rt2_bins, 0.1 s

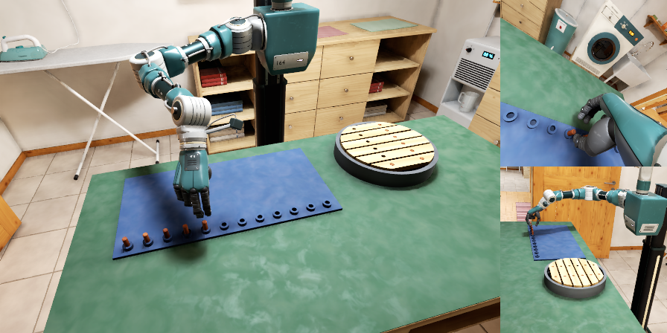R 620 -385 97, 0 0 -100, 97 -22 0, 27, tips 15 26 124, 24 68 125, 7 68 126, -10 41 66, -21 39 60. Base. Camera 1127 -379 586, -78 17 -61, 24 97 -4

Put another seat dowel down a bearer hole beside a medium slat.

0 129 127 119 128 128 128 183 128 128 128 128 128 128 128 128 128 128 128 128 128 128 128 128 128 128
